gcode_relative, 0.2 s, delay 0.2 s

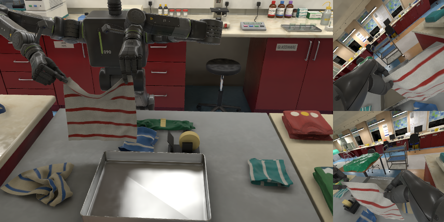R 524 -88 1120, 5 79 -62, 100 0 9, 0, tips 14 39 125, 17 51 126, 6 45 63, -10 43 56, -22 42 51. L 521 129 1121, 26 0 -97, -97 1 -26, 0, tips 16 -40 123, 17 -54 124, 7 -45 63, -10 -43 56, -22 -42 51. Base. Camera 1402 302 1520, -86 -4 -51, -4 100 0

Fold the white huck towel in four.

T1 G91 G1 X0.2 Y-0.3 Z-0.1
